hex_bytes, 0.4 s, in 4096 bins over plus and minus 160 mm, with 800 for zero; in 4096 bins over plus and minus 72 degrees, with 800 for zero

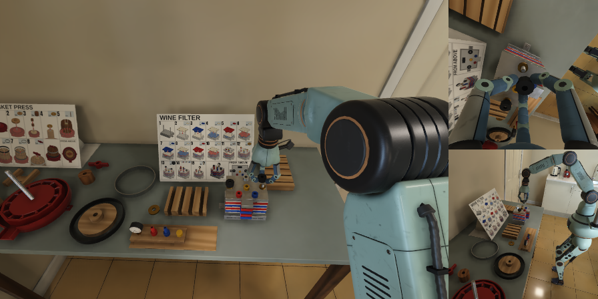R 131 536 497, 0 100 0, -13 0 -99, 25, tips 0 -18 147, 19 11 146, -19 10 147. Base. Head 1 40. Camera 1567, 0 64 77, 100 0 0

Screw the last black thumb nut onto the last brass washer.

82C7D886B800800800EE680080080080C7FA8067F581080D800800800800800
